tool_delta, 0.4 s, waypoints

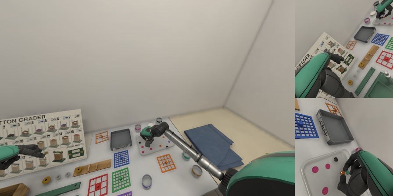R 7 587 450, 8 99 11, -79 0 61, 3, tips 18 33 107, 18 58 108, 7 44 67, -10 41 60, -21 40 54. L -396 366 156, -1 100 1, -11 1 -99, 96, tips 15 12 123, 24 -105 124, 6 -106 125, -10 -40 66, -22 -39 60. Base. Camera 617, 1 48 87, 100 -2 0

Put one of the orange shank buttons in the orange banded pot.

R488348484500501500497t500502498i500498499r500500500l500500500 L500500500t500500500i499500500r500500500l501500500 B500500500
